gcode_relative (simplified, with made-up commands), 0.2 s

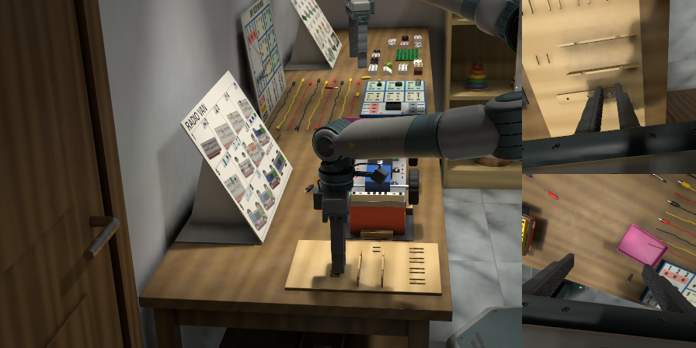R 489 -353 266, 0 0 -100, 6 -100 0, 124. L 615 412 30, 0 0 -100, 16 99 0, 22. Base. Camera 718 1789 760, 3 -93 -36, -100 -1 -6

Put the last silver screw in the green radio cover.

T2 G91 G1 X0.1 Y-0.3 Z-0.1 A0.0 B0.0 C0.0 S0.0
